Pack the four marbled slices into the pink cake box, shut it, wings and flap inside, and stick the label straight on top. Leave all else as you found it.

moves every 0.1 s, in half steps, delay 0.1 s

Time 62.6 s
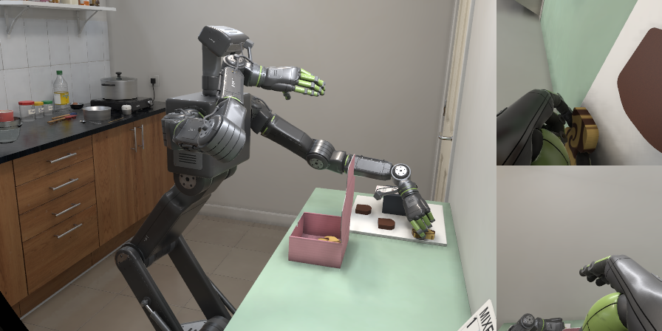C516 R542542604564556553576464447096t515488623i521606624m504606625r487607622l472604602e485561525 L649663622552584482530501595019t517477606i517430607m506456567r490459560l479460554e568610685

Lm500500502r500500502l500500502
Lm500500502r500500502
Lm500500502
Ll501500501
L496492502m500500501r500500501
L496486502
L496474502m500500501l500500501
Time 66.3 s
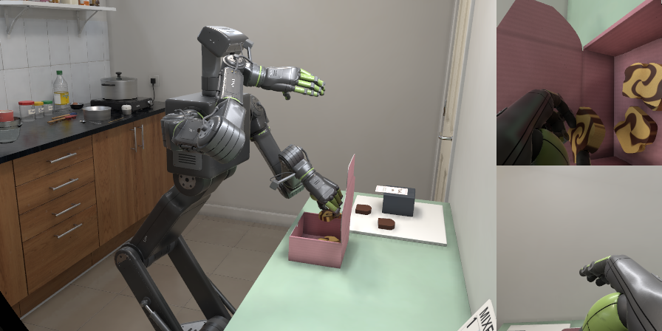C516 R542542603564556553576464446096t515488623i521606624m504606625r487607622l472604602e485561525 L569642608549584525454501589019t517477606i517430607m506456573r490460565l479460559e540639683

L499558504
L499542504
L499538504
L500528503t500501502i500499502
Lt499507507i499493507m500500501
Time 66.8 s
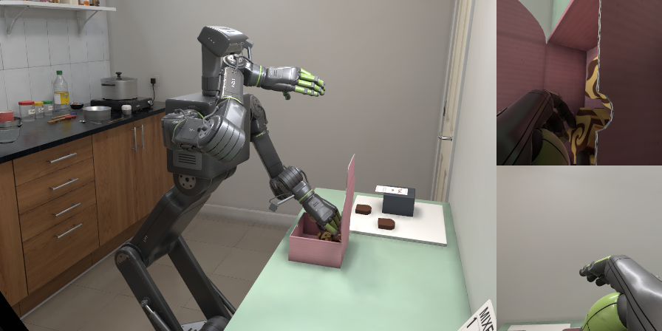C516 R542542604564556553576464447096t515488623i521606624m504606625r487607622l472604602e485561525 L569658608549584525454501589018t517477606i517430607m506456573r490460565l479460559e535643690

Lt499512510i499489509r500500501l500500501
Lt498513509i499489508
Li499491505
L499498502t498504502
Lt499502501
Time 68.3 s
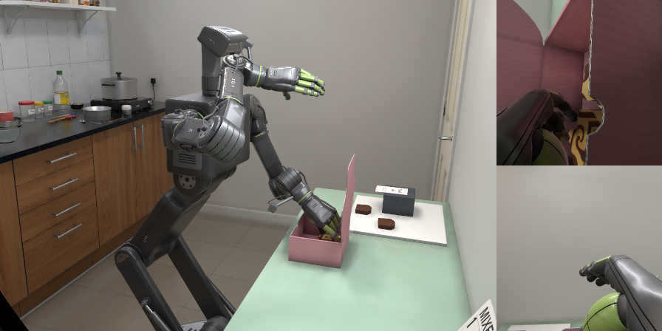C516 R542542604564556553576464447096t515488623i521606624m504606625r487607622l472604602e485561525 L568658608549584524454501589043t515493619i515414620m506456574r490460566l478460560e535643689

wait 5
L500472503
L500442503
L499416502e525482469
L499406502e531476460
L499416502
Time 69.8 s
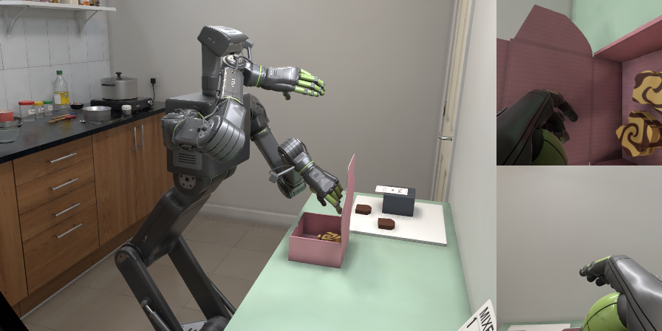C516 R542542604564556553576464447096t515488623i521606624m504606625r487607622l472604602e485561525 L568633608549584524454501589043t515493619i515414620m506456574r490460566l478460560e542637678

B497497503
B488489511
B477479522
L488494499500500497500 B468470531
B463465536
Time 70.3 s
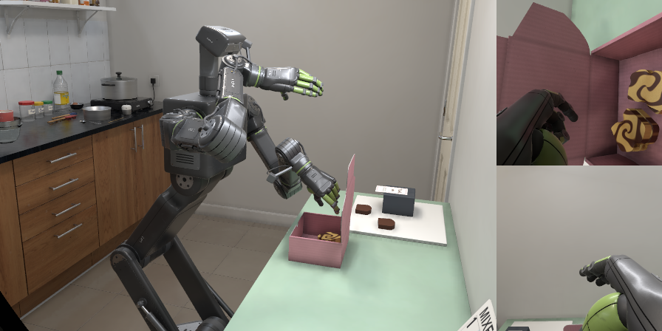C516 R539543605561557555578464449096t515488623i521606624m504606625r487607622l472604602e483561524 L564634610547584526451501587043t515493619i515414620m506456574r490460566l478460560e534637679

B464466535
L503500500 B469471530
B479480520
B491492509
hold
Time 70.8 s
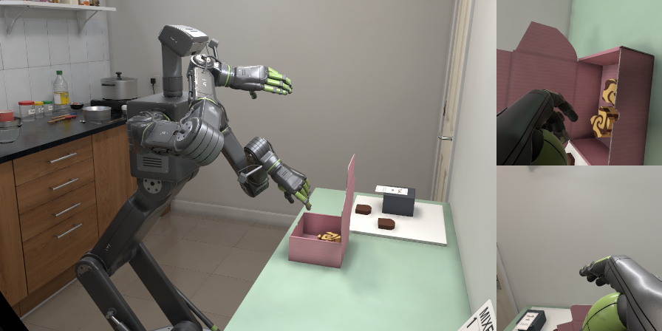C516 R517542604555556562583463459096t515488623i521606624m504606625r487607622l472604602e475561519 L543633613546583532441502581043t515493619i515414620m506456574r490460566l478460560e507637679

hold
hold
hold
hold
hold
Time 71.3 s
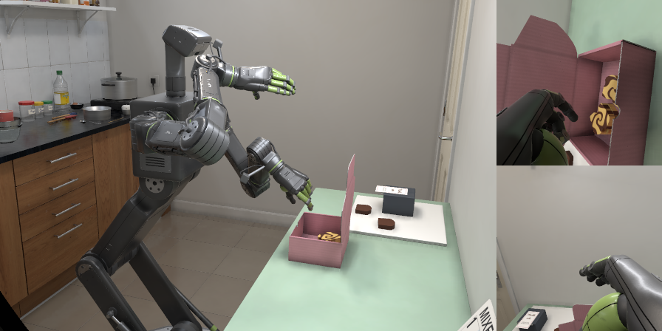C516 R520542606555557562584464459096t515488623i521606624m504606625r487607622l472604602e475561519 L545634614545584531441501580043t515493619i515414620m506456574r490460566l478460560e507637679

hold
hold
hold
hold
Lt500502501i500497502
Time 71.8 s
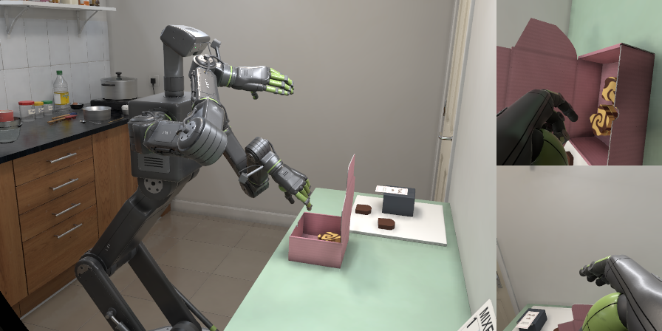C516 R519542605555556562584464459096t515488623i521606624m504606625r487607622l472604602e475561519 L544634613545584532441501580043t515493619i515414620m506456574r490460566l478460560e507637679

Lt501507504i500491505
Lt502513504i500489505
Lt499515503i500487502
Lt500511500i501493500
Li501495499
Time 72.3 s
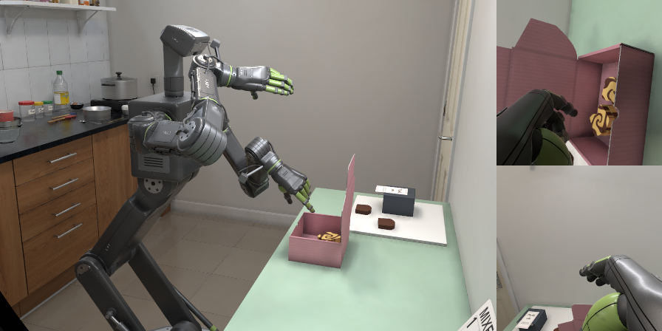C516 R519542605555556562584464459096t515488623i521606624m504606625r487607622l472604602e475561519 L544634613545584532441502580067t515509624i515397625m506456574r490460566l478460560e507637679

Lt500502499
Lt499501500
hold
hold
Ri498500500m500487500r500495501
Ri496500500m500461491r500472499l501485506
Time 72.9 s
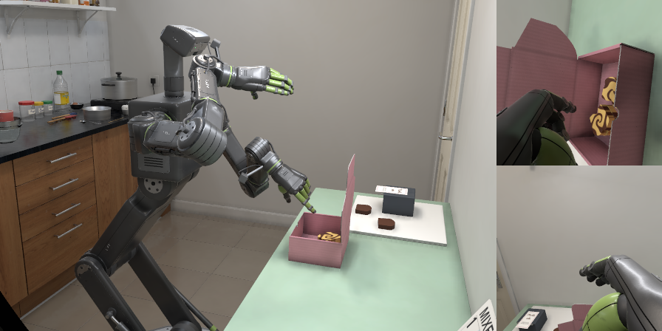C516 R519542605555556562584464459096t515488623i521606624m504606625r487607622l472604602e475561519 L544634613545584532441502580072t515512623i516395624m506456574r490460566l478460560e507637679

Ri495500500m501444468r501440477l505454502
Rm502456454r502443452l507438477
Ri498500500m502479462r506470449l506455454
Rm501495481r502494470l504484459
Rr500500489
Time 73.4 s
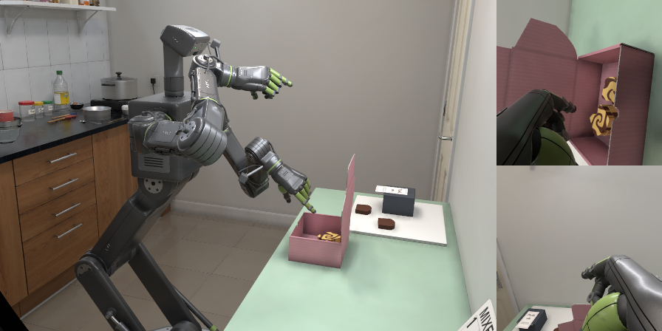C516 R519542605555556562584464459071t515488623i516604624m506544581r490540577l478539581e475561519 L544634613545584532441502580072t515512623i516395624m506456574r490460566l478460560e507637679

Rm500500498l501500495
R501502498497498498500t500509501i500491501l501501498 L502496504500504500500t500486502i499509502
R507512490490490490500t500512501i500489501 L509490511500514497500t500484501i499511501
R515524482483482483500t500514501i500486501 L517484517499522494500t500486501i500513501
R521534473476476475500t500512500i500486500 L525482520499528494500t500490500i500511500
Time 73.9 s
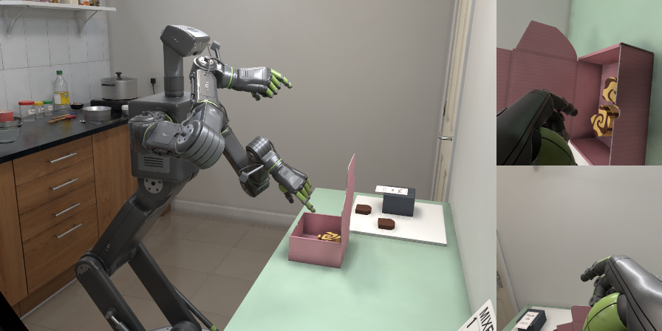C516 R520544604554557562584460463059t515496624i515597625m506544574r490540566l479539560e472565517 L545633614547583529445502583056t515501625i515403626m506456574r490460566l478460560e508636681

R525538469472472473500t500513500i500487500 L528480522499532494500t500487500i500512500
R526540467471470472500t500513500i500488500 L529478525497536493500t500488500i500511500
R526538470471470472500t500512500i500488500 L530476526497538493500t500490500i500511500
R525538471471470472500t500510500i500488500e426516484 L532476528500538493500t500491500i500512500
R524536473472472473500t500509500i500495500 L530478526500534493500t500492500i500511500
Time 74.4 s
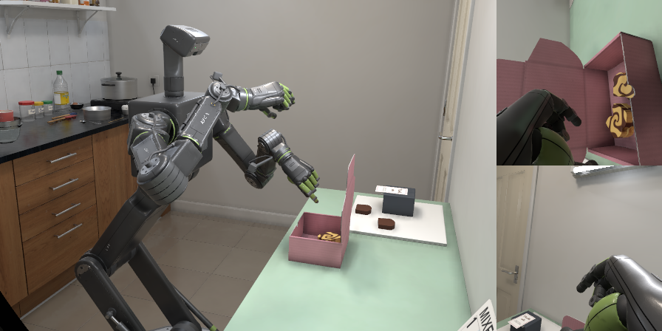C516 R527555595553559561576435498029t515516624i515576625m506544574r490540566l479539560e452582508 L553627619558580512474505596029t515483625i515421626m506456574r490460566l478460560e513633697

R521532473477476477500t500507500i500495500 L527482524499530494500t500498500i500506500
R518528478481478479500t500501499i500496499l500500499e472488495 L523484519498526496500t500496500i500504500
R518524478481480479500t500501500i500498500e487496498 L522484518498524496500t500497499i500505499
R518522478479480481500t500503500i500498500e503524502 L521486519498524496500t500497500i500501500
R517524480479480481500t501509499i501493499m500500498r500501498l500500498e517548510 L523484519499526494500
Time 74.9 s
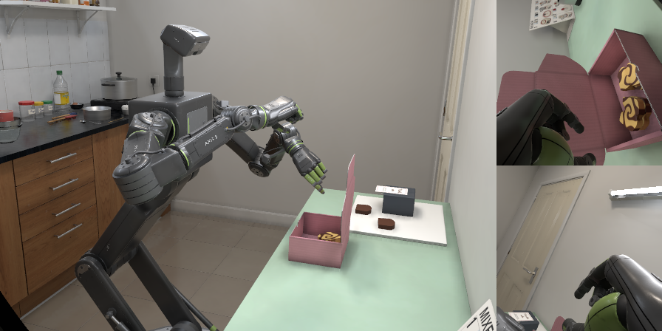C516 R533564587552561560558423528017t515524624i516568625m506543574r490540566l479539559e440581505 L561623624564577494502506600015t515475625i515433625m506456574r490460566l478460560e516626711

R516526477478478479500t500501500i500499500m500501500r499500500l500500501e527560517 L525482520499528494500
R521534471474474474500i499502500m500500501 L528482522501530496500
R524538466472472470500m500500501r500500501 L533480526499534494500
R524538466472470470500 L535476527497538493500
R526538467471470472500 L535476527499538492500
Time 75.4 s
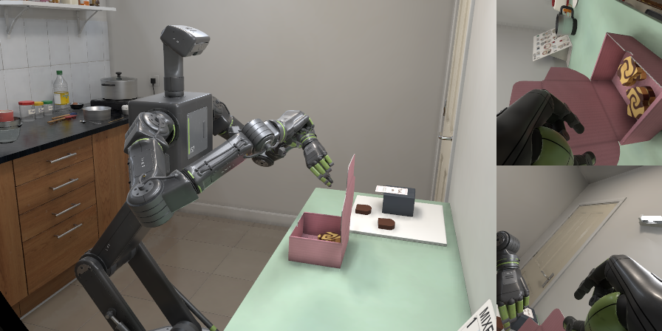C516 R540574579552563558532423555014t515526624i515567625m506544574r490540566l479539560e448597510 L569618629563574476530505595014t515474625i515432626m506456574r490460566l478460560e518618721

R526540467469472471500 L533476526500538493500
R524540466469472471500 L533478526500538493500
R525540464471470472500 L534476524497538493500
R527540465471470472500 L535476523499538494500
R527542465471472472500 L537476524500536493500
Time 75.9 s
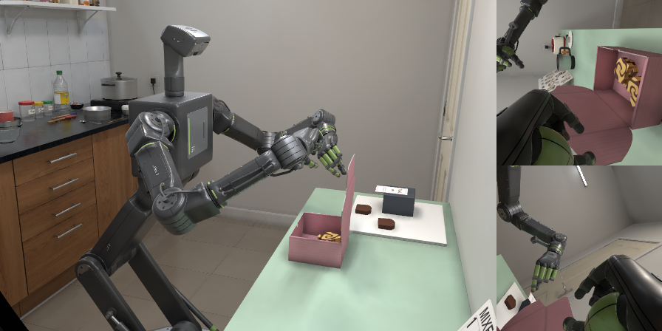C516 R548587568553564555489440579015t515526624i515567625m506544574r490540566l479539560e463603518 L580611636553569451565503576014t515474625i515432626m506456574r490460566l478460560e525609720

R525542464469472471500 L536476525500536490500
R524540466469472471500e544472514 L536476525499538492500
R526540467471472472500e542464513 L534480521500538493500
R526540467471472472500e543464516 L527488514500536493500
R526542467471472472500 L521494505500534493500
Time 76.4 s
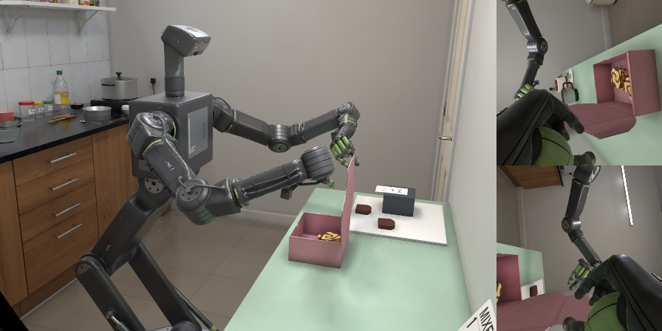C516 R555598559555564553457468584015t515526624i515567625m506544574r490540566l479539560e473597522 L589606641538566435586499550014t515474625i515432626m506456574r490460566l478460560e532601713

R526542467471472472500 L516502499500534493500
R524536470471474475500 L507506493500532493500
R518530474476480478500 L499512487500526493500
R513520482484486484500 L495514487501520496500
R503508492491492491500 L495508494501510498500
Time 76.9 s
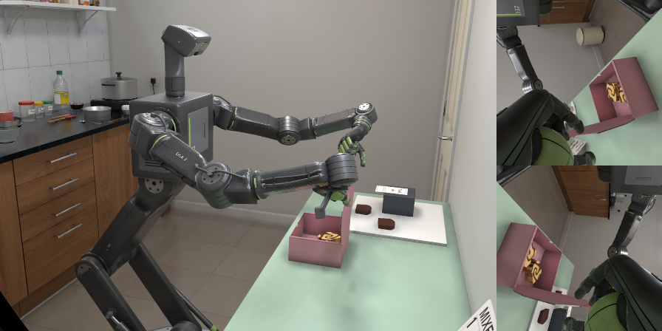C516 R563609550558564551433502574015t515526624i515567625m506544574r490540566l479539560e483590528 L592607640521563425597494521014t515474625i515432626m506456574r490460566l478460560e539591700

hold
hold
L497498500
hold
hold
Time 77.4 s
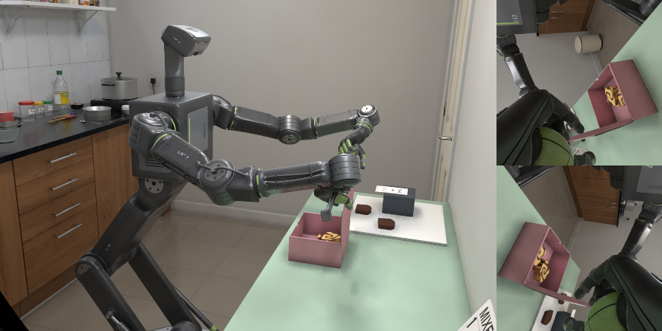C516 R563610549558563551430507571015t515526624i515567625m506544574r490540566l479539560e485588528 L591609639518564425598493517014t515474625i515432626m506456574r490460566l478460560e539590698

R496496502 L497498498
hold
hold
hold
R495510511 L488508489
R495520521499500502500t500505500i500497500 L482518477t500494500i500506500
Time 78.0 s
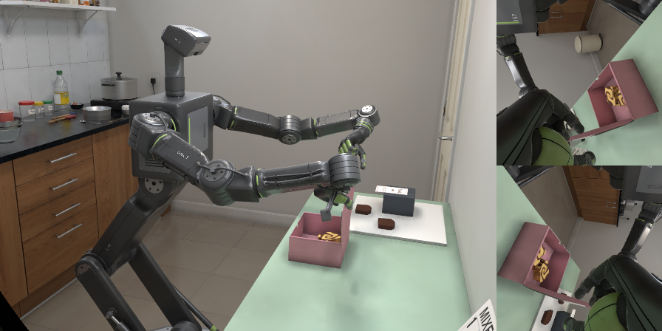C516 R563611550558563551430507571015t515526624i515567625m506544574r490540566l479539560e484590528 L591609637518564425598493517014t515474625i515432626m506456574r490460566l478460560e539591698

R497524525 L482522473t500494499i500505499r500500499l500500499
R499522526t500505500i500497500 L487522474i500505500r500499500l500501500
R503522524t499500500i500501500 L487522476t500496499i500505499
R502518521t500504499i500496499m500500499r500500499l500500499 L489520480t500501500i499500500
R501510513t500501500i500497500m499500500r499500500 L494510488t500501501i500499500
